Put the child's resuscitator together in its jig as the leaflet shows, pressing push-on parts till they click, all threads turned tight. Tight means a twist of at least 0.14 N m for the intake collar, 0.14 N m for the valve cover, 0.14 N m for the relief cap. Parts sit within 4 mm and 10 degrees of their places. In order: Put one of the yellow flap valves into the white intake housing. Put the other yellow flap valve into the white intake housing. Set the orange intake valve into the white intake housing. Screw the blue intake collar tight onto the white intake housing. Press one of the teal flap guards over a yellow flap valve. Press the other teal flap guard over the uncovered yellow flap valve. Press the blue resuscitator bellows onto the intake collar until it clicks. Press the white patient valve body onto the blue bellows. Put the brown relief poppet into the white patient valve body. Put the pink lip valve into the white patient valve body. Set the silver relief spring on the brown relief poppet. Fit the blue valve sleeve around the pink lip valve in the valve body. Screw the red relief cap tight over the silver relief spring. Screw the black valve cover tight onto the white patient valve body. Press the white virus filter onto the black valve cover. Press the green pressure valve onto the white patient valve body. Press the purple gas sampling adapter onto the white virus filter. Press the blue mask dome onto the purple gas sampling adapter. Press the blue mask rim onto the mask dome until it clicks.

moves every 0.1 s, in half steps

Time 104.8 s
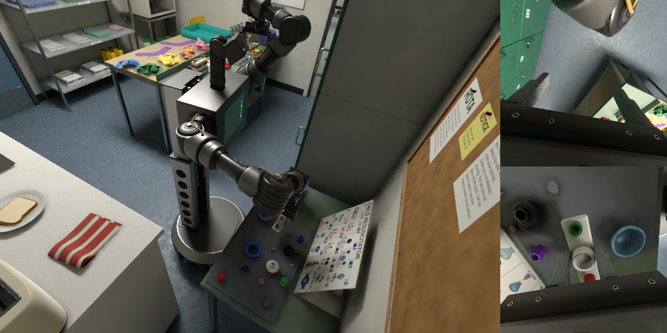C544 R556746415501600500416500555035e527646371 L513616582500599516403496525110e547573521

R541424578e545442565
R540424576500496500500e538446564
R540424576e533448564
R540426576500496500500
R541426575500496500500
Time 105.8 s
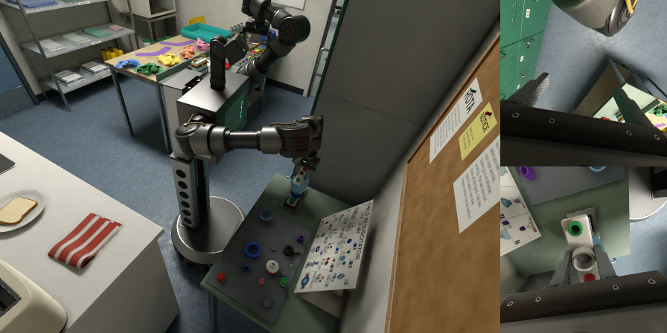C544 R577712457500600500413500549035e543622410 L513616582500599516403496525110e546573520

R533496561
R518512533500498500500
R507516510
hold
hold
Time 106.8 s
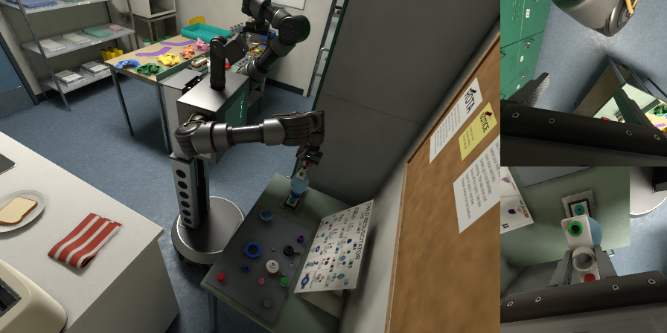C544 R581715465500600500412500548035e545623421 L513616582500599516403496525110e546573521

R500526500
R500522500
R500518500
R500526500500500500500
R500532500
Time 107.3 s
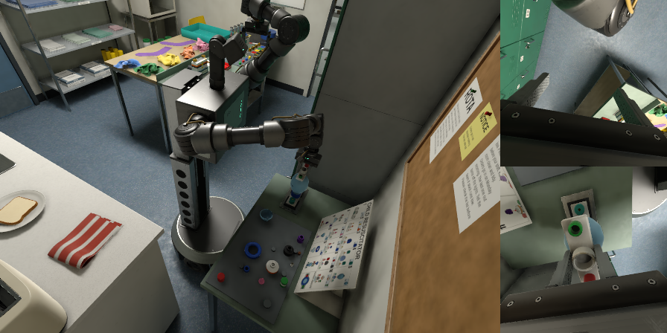C544 R581718465501600500412500548035e546625420 L512616582500599515403496525110e547573521

hold
R501528499
R501516499
R501502499
R500500500
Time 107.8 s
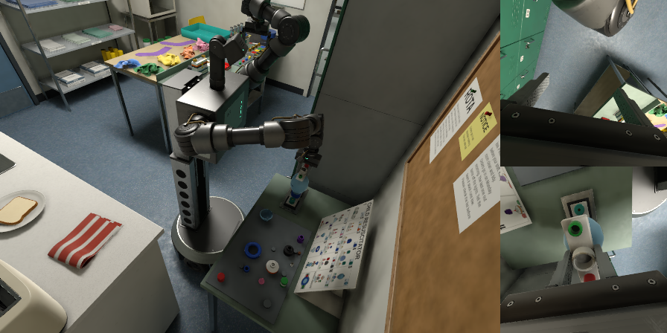C544 R581718465500600500412500548035e546625420 L513616582500599516403496524110e547574521

R500500500
hold
hold
hold
R500500500500500500510
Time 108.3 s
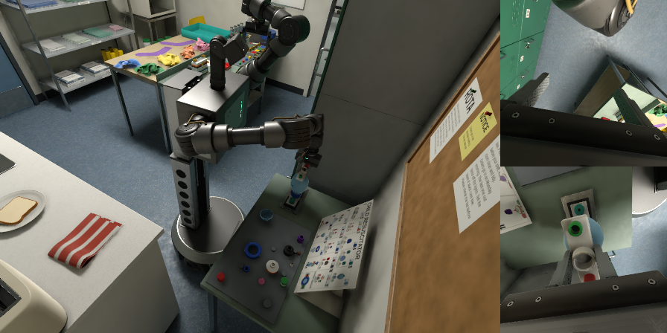C544 R581718465500600500412500548035e546625420 L513616582500599516403496525110e546573521

R500500500500500500509
hold
hold
R500488500
R500468500
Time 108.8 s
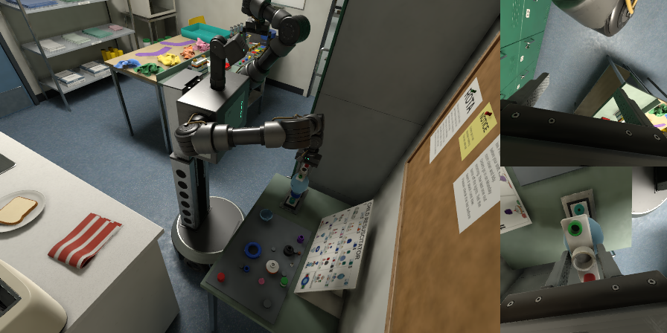C544 R581717465500600500412500548044e546625420 L513616582500599516403496525110e546573521

R499438496
R499412490500498500500
R497416466500490500500e473436479
R494450432500476500500
R491492404500468500500
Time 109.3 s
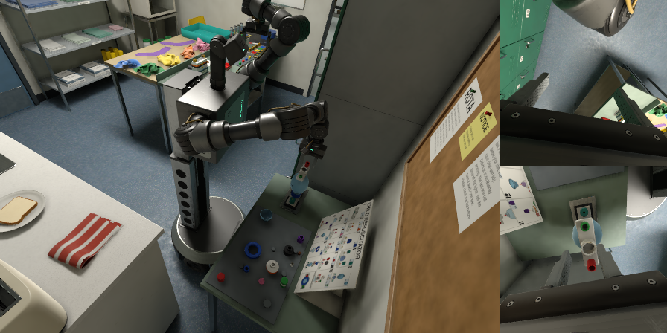C544 R581700459501600500409501541044e540612415 L513616583500599515403496525110e547573521

R494524393501466501500
R493546394500464503482
R493558402499462501500
R491564407499460499500e484526439
R493566408499460499500e484528442
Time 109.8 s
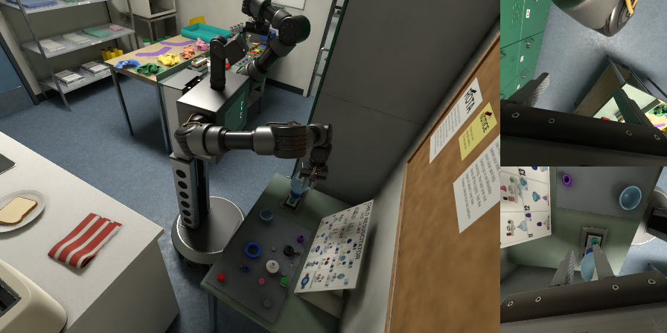C544 R579711433500600500400500509026e536617396 L513616582500599516403496525110e546573521

R494566407500462500500e484530448
R493570405500460500500
R493570405500460500500e483544446
R493566405500460500500e482556442
R493566408500460500500e479564442
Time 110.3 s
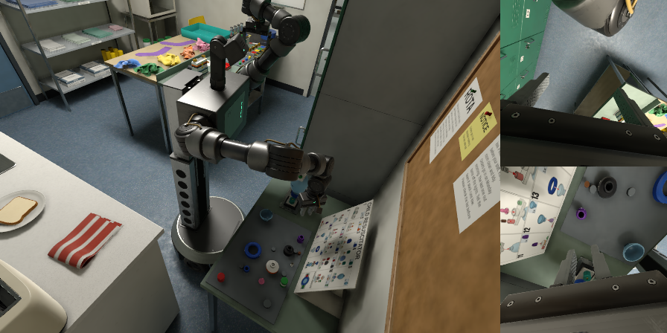C544 R578729409499600501403500474026e532627382 L513616582500599516403496525110e547573521

R493568408499460499500e477568446
R494568407499462499500e477564455
R493566408500468500500e477566460
R494572421500474500500e483568472
R496580448499484499500e494564486
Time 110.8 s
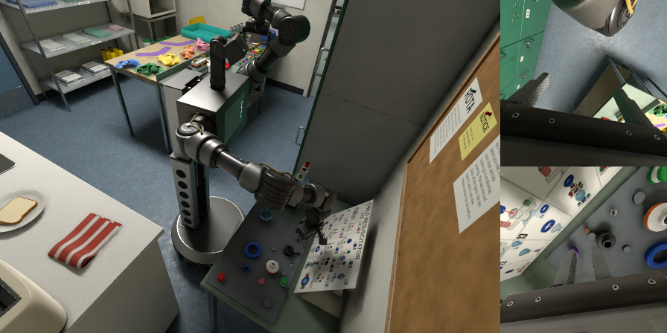C544 R576746386499600501415500447026e526644371 L513616582500599516403496525110e546573521

R499576473499492499500e501554501
R501556490e507538507
R501532499
hold
hold
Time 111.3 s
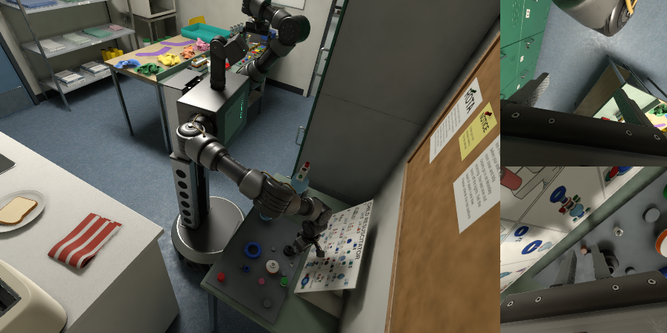C544 R576759382500600500417500444026e527653371 L513616582500599516403496525110e546573520

hold
hold
hold
hold
R500510500
R500520500
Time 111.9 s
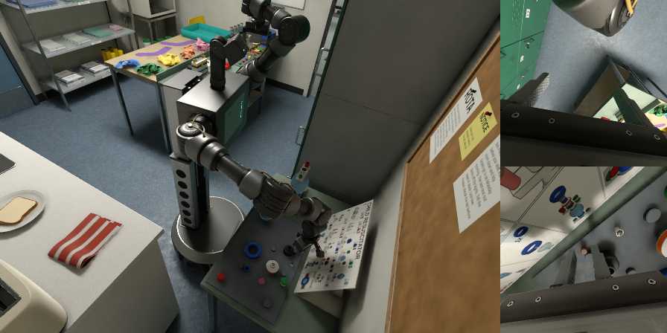C544 R576760382500600500417500444026e527654371 L513616582500599516403496525110e546573520

R500524500
R501518501
R501510501
hold
hold
R499500499500500500483
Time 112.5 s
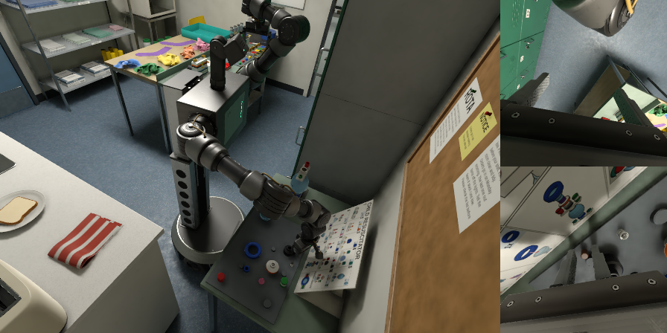C544 R576763382500600500417500444026e528657372 L513616582500599516403496525110e546573520

hold
R500500500
hold
R500496503
R499478504
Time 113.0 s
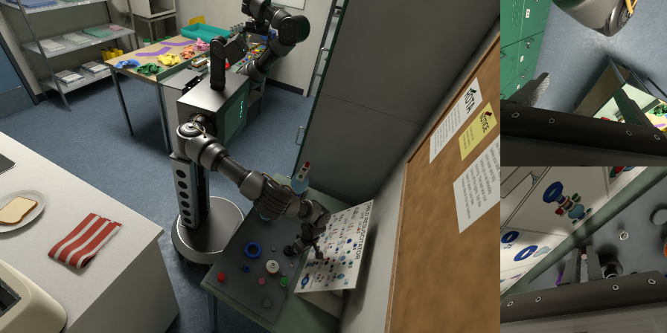C544 R576763382500600500417500444011e528657372 L513616582500599516403496525110e546573520

R501456513
R507438538500498500500
R507432566500496500500
R513430586500494500500
R514432593500492500500
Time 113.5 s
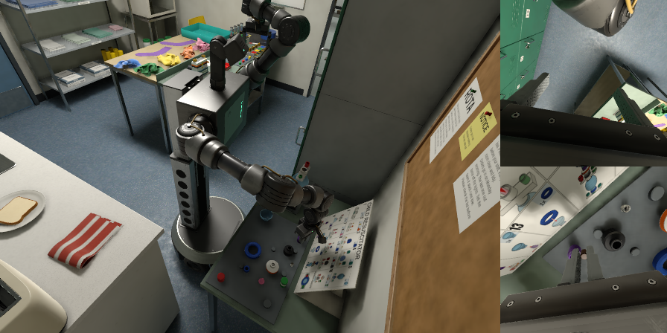C544 R578749394500600500419500442011e529647374 L513616582500599516403496525110e546573520

R513436598501492501500e528452542
R511438593501492501500
R513436595500490500500
R513436595500490500500
R513436598500492500500
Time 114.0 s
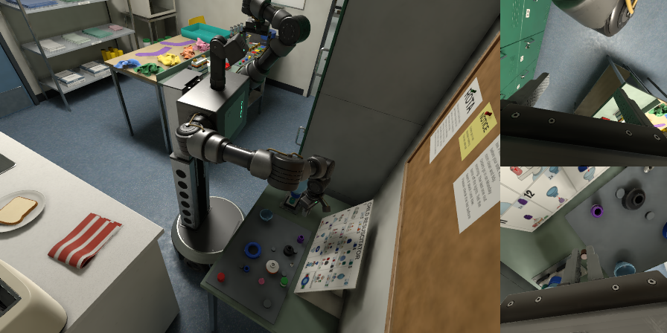C544 R581732418500600500424500435011e536636386 L513616582500599516403496524110e547573521

R513436598500492500500
R511438593501492501500
R513436592501492501500
R513434595500492500500
R511436596500490500500e516454583
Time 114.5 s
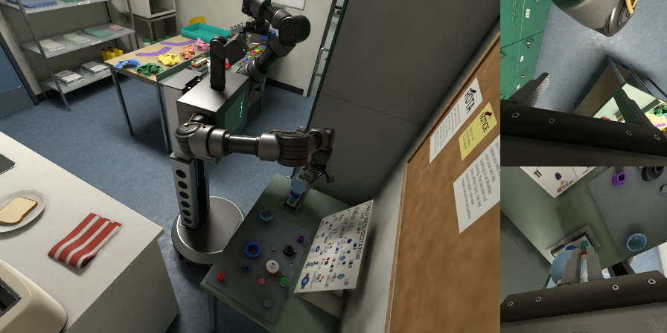C544 R584716443500600500428500430011e542626403 L513616582500599516403496525110e547573521

R514440599500490500500e513456589
R514446602500492500500e507452598
R514458602500492500500e504464600
R513470595500492500500e503480593
R509488574
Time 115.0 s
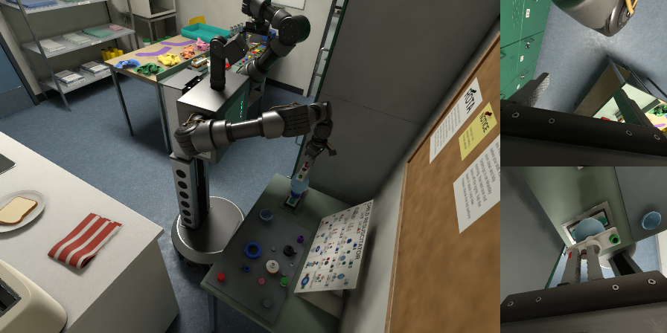C544 R587703468500600500434500425011e543616427 L513616582500599516403496524110e546573521

R506504548
R504510521
hold
hold
hold
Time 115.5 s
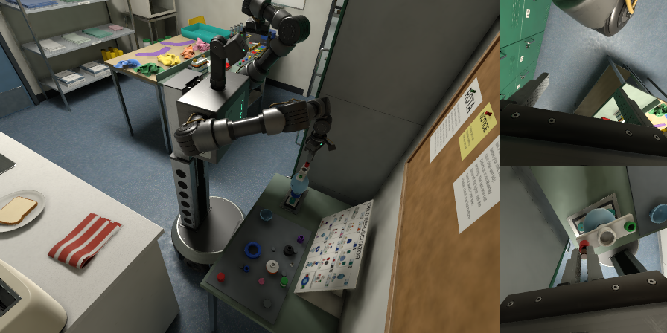C544 R588704475500600500434500424011e544618434 L513616582500599516403496525110e546573521

hold
R500508500
R499518499500498500500
R499522499
R500518500
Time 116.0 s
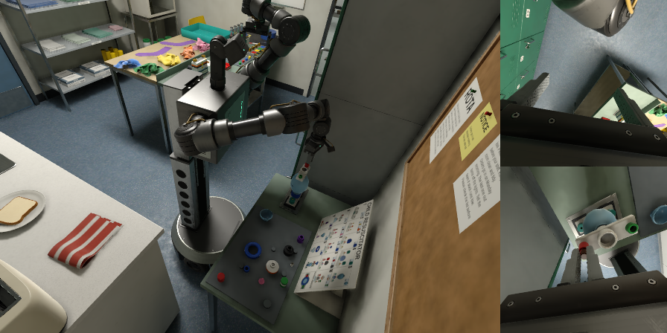C544 R588707474500600500435500424011e545619433 L513616582500599516403496525110e546573521

R500512500
hold
hold
hold
R500498500500500500509
hold
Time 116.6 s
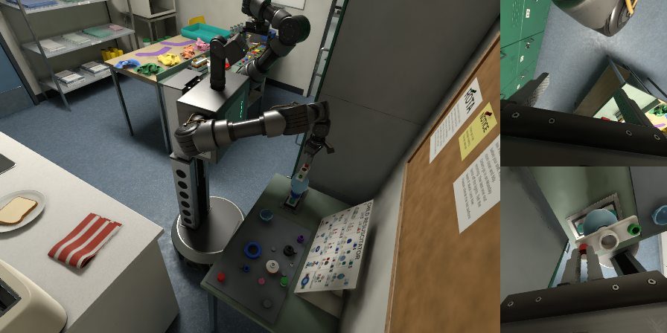C544 R588708474500600500435500424011e545620433 L513616582500599516403496525110e546573521

hold
hold
hold
hold
R499490496
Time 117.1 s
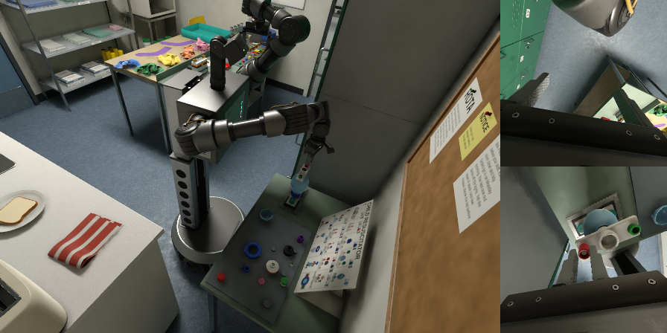C544 R588708475500600500435500424020e545620433 L513616582500599516403496525110e546573521

R497472492
R486468469
R467486436
R455510407
R452522395
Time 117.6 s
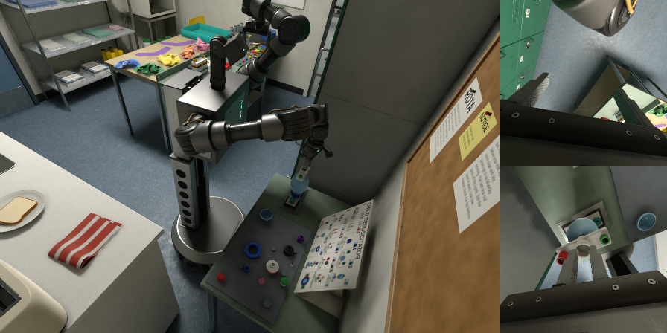C544 R581705460500600500435500424020e543616419 L513616582500599515403496525110e546573521

R452528395501500501506e476506391
R453532400e472508398
R453536405e467512402
R453540405e466518410
R453544402e462522411
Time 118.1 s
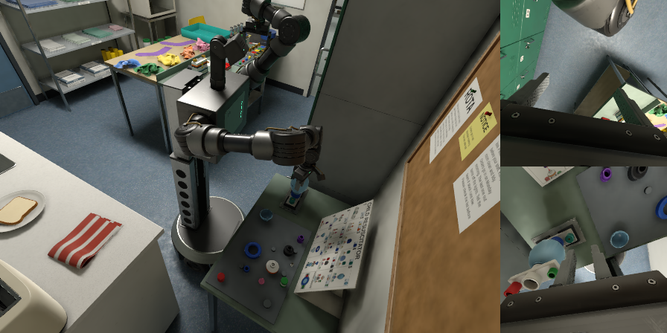C544 R570715435500600501435500424026e535619393 L513616583500599515403496525110e547573521

R453544400e458524412
R455544404e456524419
R456544405
R456544405
R455544404
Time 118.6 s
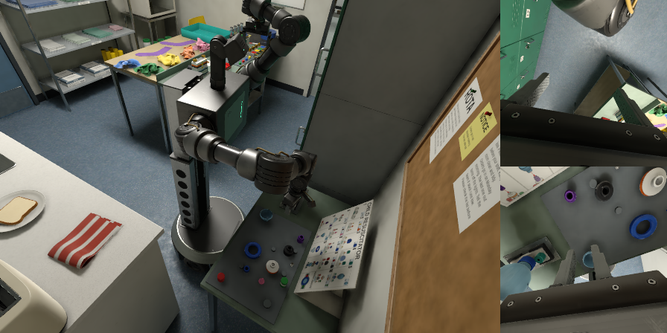C544 R558726410499600501435500424026e524626372 L513616582500599515403496525110e547573521

R455544404
R453544402
R455544404e436524442
R456544405e432534443
R456544405e428544445
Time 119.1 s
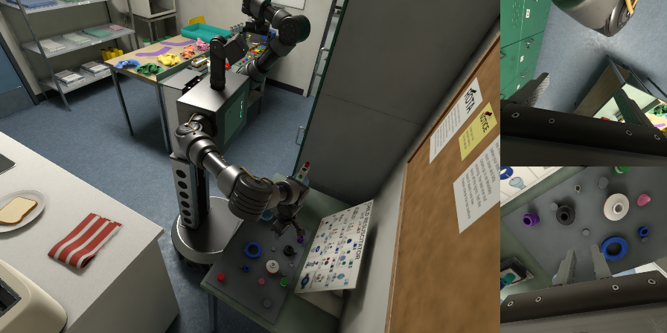C544 R547738385499600501435500424026e508634355 L513616582500599515403496525110e547573521

R455546404e419554445
R453544402e424550455
R453544402
R458542407e434538470
R458546412e438544475
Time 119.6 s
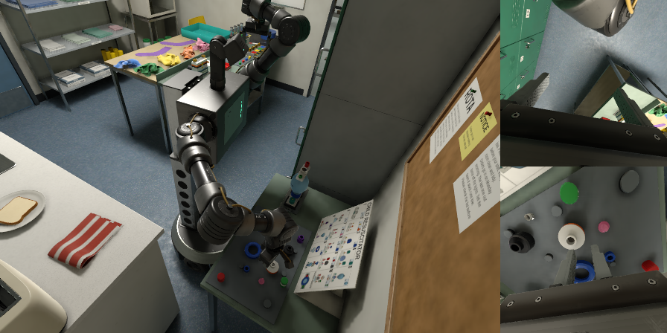C544 R536749360499600501435500424026e489646344 L513616582500599516403496525110e546573521

R465544428e452534486
R477538452
R490526476
R497512492
hold
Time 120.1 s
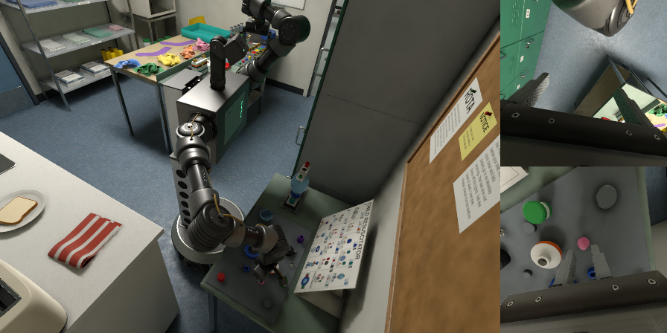C544 R531756351499600501435500424026e482652342 L513616582500599516403496525110e546573521

hold
hold
R500514500
R500528500
R500532500
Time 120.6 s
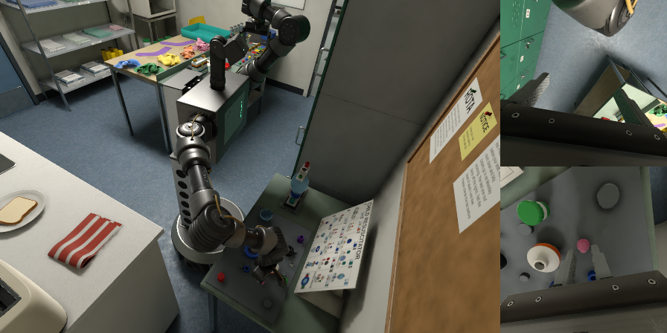C544 R531760351499600500435500424026e483654342 L513616582500599516403496525110e546573521

R501526501
R501516501
hold
R499500499499502499500
R499498501499502499483
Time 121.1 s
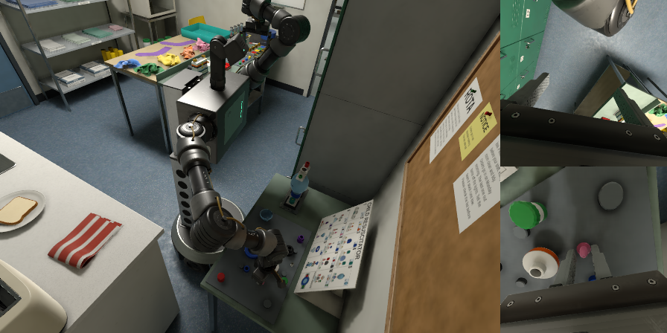C544 R531763351500600500435500424026e484656343 L513616582500599516403496525110e546573521

R500498500500500500500
hold
R500500500
R499496501
R500478503
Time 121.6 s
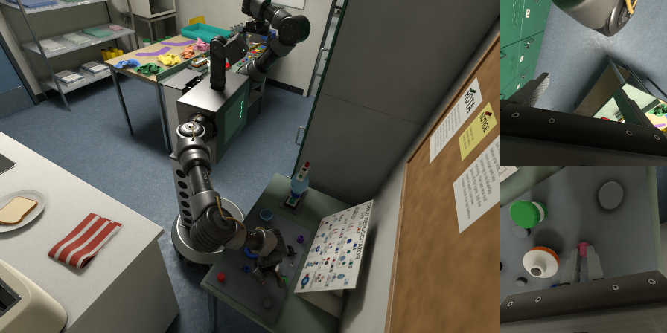C544 R531762351500600500435500424012e484655343 L513616582500599516403496525110e546573521

R504456510500500500497
R517436537
R528430565
R540434585e547462516
R544440595
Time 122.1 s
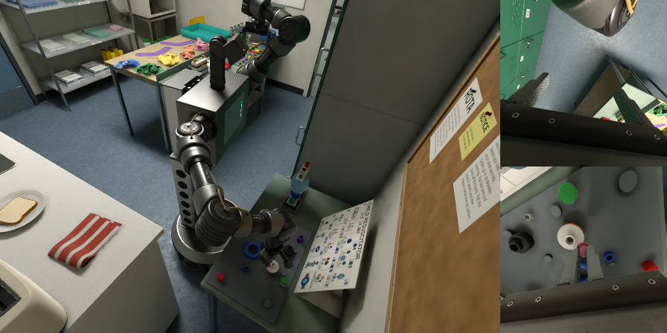C544 R537746365500600500435500424012e487648344 L513616582500599516403496525110e547573521

R545446599
R544450600
R545452599
R544452600e575468547
R544452600e576464554
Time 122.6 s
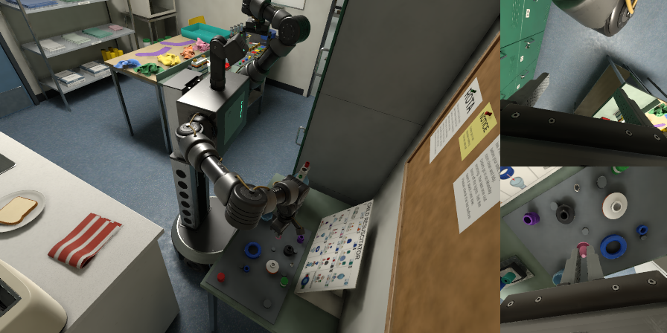C544 R549734390500600500435500424012e505641353 L513616582500599516403496525110e547573521

R545450599e576452562
R545450599e572446566
R545452599e568452571
R544452600e564466572
R544450598e558464575
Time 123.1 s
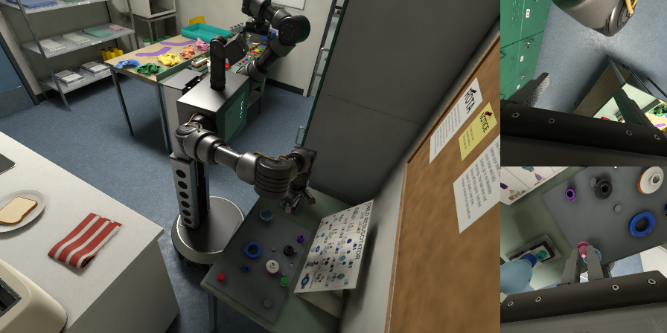C544 R560721416500600500435500424012e523629370 L513616582500599516403496525110e546573521

R544450598e552448586
R544452598e545446588
R542452599e541458589
R544452600
R545456599
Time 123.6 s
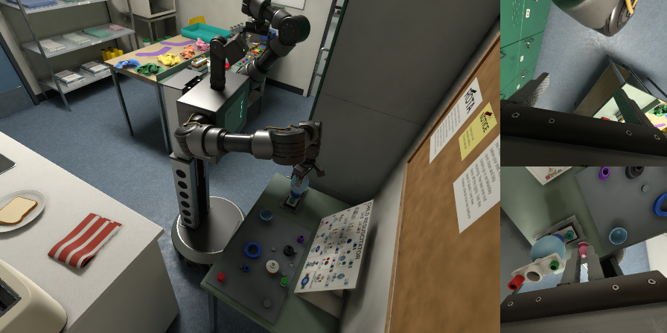C544 R571709442500600500435500424012e535619393 L513616582500599516403496525110e546573521

R545460599
R545468602
R544480598
R531500571
R520514542
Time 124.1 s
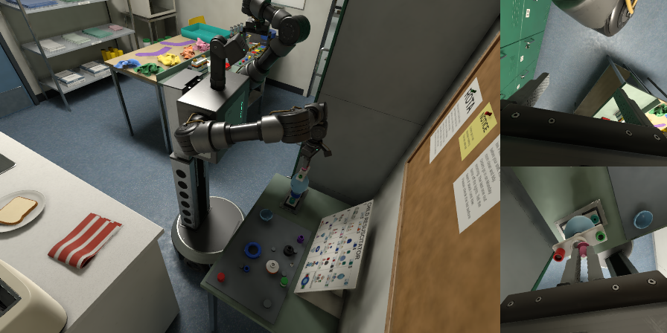C544 R581704464499600500435499424012e542617417 L513616583500599515403496525110e546573521

R508514517
R503506503
hold
hold
hold
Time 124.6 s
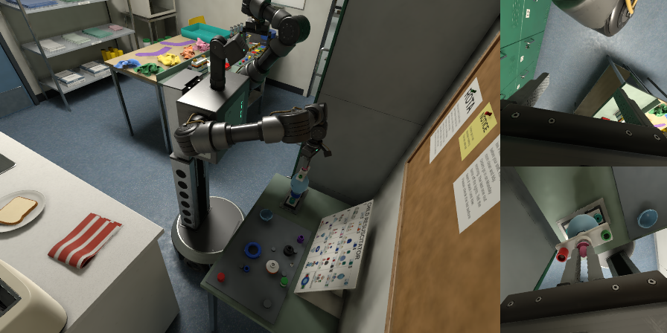C544 R582705465500600500435500424012e543618420 L513616582500599516403496525110e546573521

R499510501
R499522501
R497526500
R499522499
R500514500
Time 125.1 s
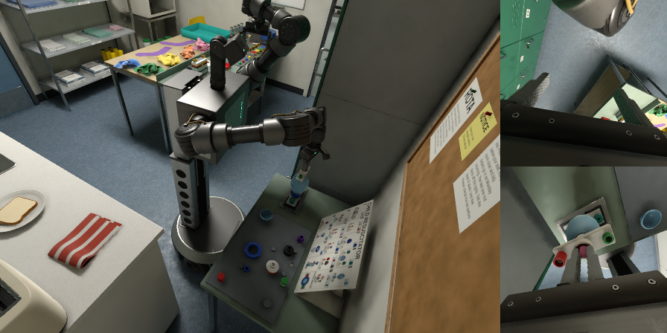C544 R581710465500600500435500424012e544621420 L513616582500599516403496525110e546573521

hold
hold
hold
R500500500499500499509
hold
R500500500500500500500
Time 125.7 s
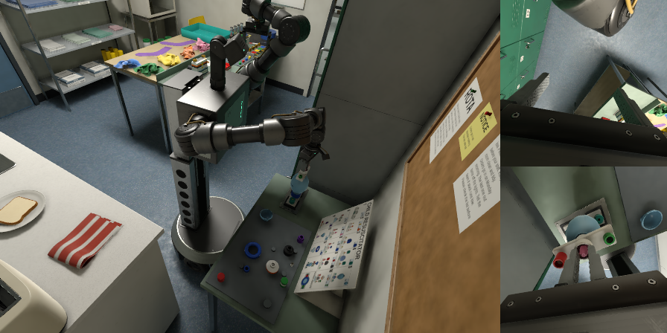C544 R581711466500600500435500424021e545622420 L513616582500599516403496525110e546573521

hold
R499486499
R499466496e489470494
R494462472
R487484434
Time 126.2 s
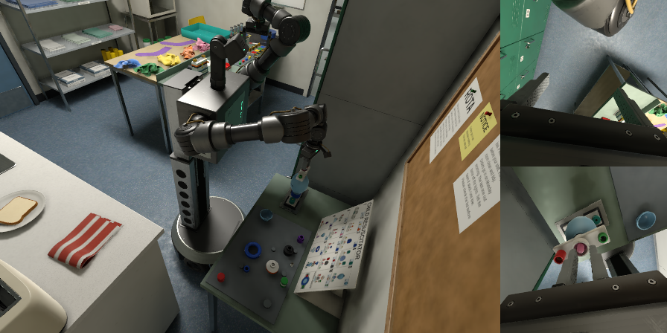C544 R581705462500600500435500424021e543617418 L513616583500599515403496525110e547573521

R482514402
R482534391
R482548391500500500504
R483556395500500500500
R482558400e474530424
